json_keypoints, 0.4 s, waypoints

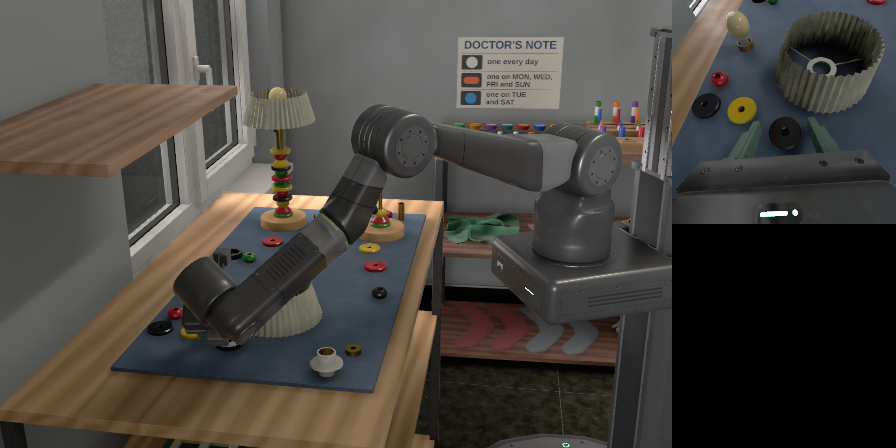R 727 35 29, -19 -68 -71, -96 26 0, 66. Base. Camera 838 1338 699, -22 -91 -34, -97 24 -2
{"arm": {"points": [748.8, 117.0, 114.1, 768.0, 23.9, 29.1, 685.1, 46.5, 29.2]}, "base": [0.0, 0.0, 0.000]}

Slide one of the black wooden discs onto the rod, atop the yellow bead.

{"arm": {"points": [748.9, 117.7, 109.0, 756.2, 28.0, 24.0, 697.4, 44.0, 24.0]}, "base": [-0.2, -0.1, 0.000]}
